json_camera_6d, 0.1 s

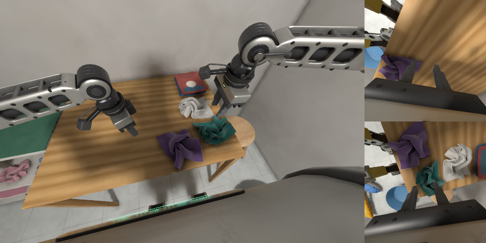R 123 -46 422, -12 51 85, -20 -85 49, 39. L -186 24 450, 4 53 85, -58 -68 45, 43. Base. Head -12 55. Camera 541, 0 -57 -82
{"right": {"position": [0.123, -0.046, 0.422], "rotation": [-0.973, 0.108, -0.202, -0.196, -0.851, 0.488], "gripper": 0.039}, "left": {"position": [-0.186, 0.024, 0.450], "rotation": [-0.815, 0.510, -0.276, -0.578, -0.678, 0.454], "gripper": 0.043}, "base": [0.000, 0.000, 0.000], "head": [-0.209, 0.960]}

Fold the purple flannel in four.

{"right": {"position": [0.123, -0.046, 0.422], "rotation": [-0.973, 0.108, -0.203, -0.196, -0.851, 0.488], "gripper": 0.040}, "left": {"position": [-0.171, 0.028, 0.471], "rotation": [-0.726, 0.593, -0.347, -0.686, -0.598, 0.414], "gripper": 0.046}, "base": [0.000, 0.000, 0.000], "head": [-0.208, 0.959]}
